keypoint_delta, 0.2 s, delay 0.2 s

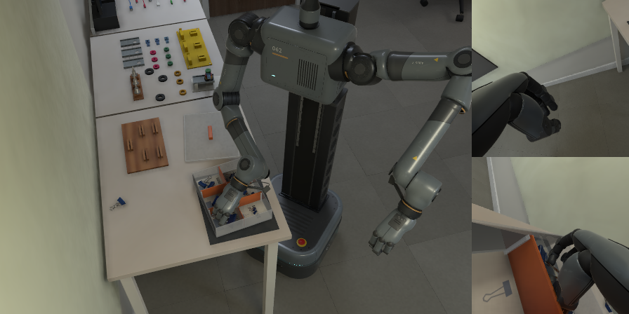R -85 1365 933, -33 94 -4, -50 -21 -84, 6, tips 16 30 107, 25 60 109, 6 45 63, -13 42 57. L 390 1182 715, 0 100 1, 75 -1 66, 15, tips 17 -31 123, 25 -63 125, 6 -63 125, -13 -41 67. Base. Camera 1383, -2 74 67, 100 3 0

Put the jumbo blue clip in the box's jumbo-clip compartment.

R500500500503500504498498497t500499500i500502500m500500500r500499500 L500500500504500503497500497t500500500i500500500m500500500r500500500 B500500500
